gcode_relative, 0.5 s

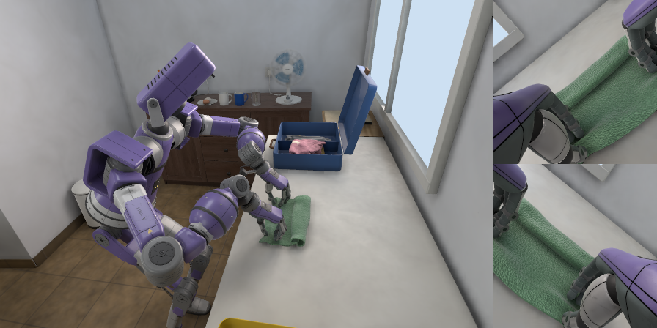R 500 -97 17, 0 0 -100, 99 15 0, 17, tips 15 29 125, 21 61 125, 4 61 125, -13 60 121. L 497 69 17, 0 -1 -100, -99 12 0, 12, tips 15 -31 125, 21 -58 126, 4 -60 125, -13 -60 122. Base. Camera 631 -801 690, -24 84 -49, 97 23 -7

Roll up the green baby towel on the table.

T1 G91 G1 X0.0 Y0.0 Z0.0 A0.0 B0.0 C0.0 S0.0
T1 M100 (thumb) -0.1 7.5 0.4
T1 M100 (index) 0.0 -8.5 0.3
T1 M100 (middle) 0.0 -6.9 0.8
T1 M100 (ring) 0.0 -8.1 0.1
T2 G91 G1 X0.0 Y0.0 Z0.0 A0.0 B0.0 C0.0 S0.0
T2 M100 (thumb) 0.0 -5.0 -0.9
T2 M100 (index) 0.1 6.7 -0.7
T2 M100 (middle) 0.0 8.3 -0.2
T2 M100 (ring) 0.0 9.1 0.1
